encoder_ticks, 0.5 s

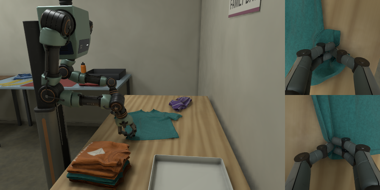R joints -18 -4 103 17 -74 -7, 354 -135 18, 19 35 -92, 98 0 20, 0, tips 0 -6 142, 12 6 144, -12 8 145. L joints -33 -2 111 23 -68 -10, 273 140 18, 20 -38 -90, -98 0 -22, 0, tips 0 4 142, 12 -3 143, -12 -7 144. Torso joints 856. Base. Camera 433 -1243 565, 0 96 -28, 100 -1 -3
1840,1998,3219,2243,1203,1966,0,0,-6,142,12,6,144,-12,8,145,1677,2025,3316,2305,1270,1935,0,0,4,142,12,-3,143,-12,-7,144,856,0,0,2048

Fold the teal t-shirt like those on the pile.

1847,1999,3212,2244,1202,1968,0,0,11,133,12,-6,138,-12,-7,138,1685,2026,3314,2304,1264,1938,0,0,-12,133,12,7,138,-12,8,137,856,0,0,2048
